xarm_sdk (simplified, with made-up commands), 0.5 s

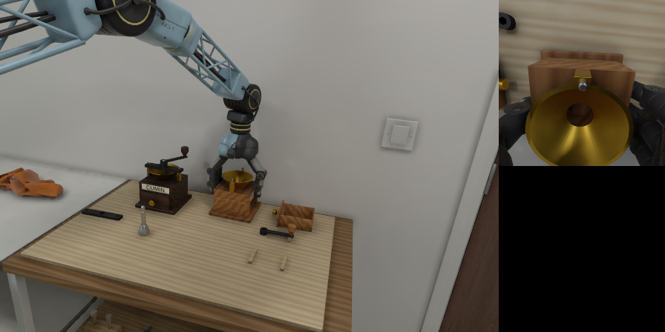R 942 67 91, 0 0 -100, -37 93 1, 104, tips 0 -67 176, 30 60 178, 0 60 178, -30 60 178. Camera 142 -557 550, 76 55 -36, 61 -79 6
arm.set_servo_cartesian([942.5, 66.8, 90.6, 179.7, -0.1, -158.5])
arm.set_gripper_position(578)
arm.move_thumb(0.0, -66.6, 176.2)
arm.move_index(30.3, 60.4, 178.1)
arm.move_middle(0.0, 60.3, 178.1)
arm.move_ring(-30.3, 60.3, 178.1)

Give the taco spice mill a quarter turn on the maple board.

arm.set_servo_cartesian([935.2, 63.1, 113.6, 179.6, -0.3, -166.0])
arm.set_gripper_position(496)
arm.move_thumb(0.0, -33.2, 173.8)
arm.move_index(30.3, 39.3, 177.2)
arm.move_middle(0.0, 39.3, 177.2)
arm.move_ring(-30.3, 39.3, 177.2)
